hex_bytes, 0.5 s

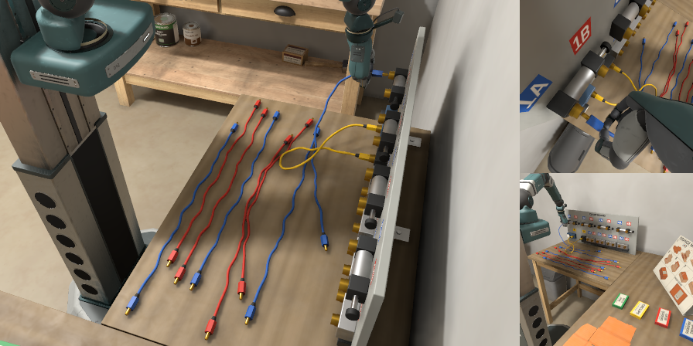R 291 679 1047, 41 73 55, -28 68 -68, 0, tips 18 35 106, 19 52 109, 7 45 62. Base. Camera 874, 0 71 71, 100 0 0

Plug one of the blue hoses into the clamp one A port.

85A7FC812800800800FFF7FF80A7F48007F47F3800800800800800800
